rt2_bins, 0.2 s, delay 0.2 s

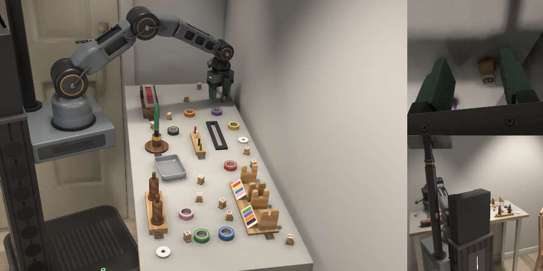R 633 -54 878, 0 0 -100, 100 9 0, 52. Base. Camera -271 -1518 1729, 43 74 -52, 88 -47 5

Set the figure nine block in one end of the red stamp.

0 128 128 128 128 128 128 113 128 128 128
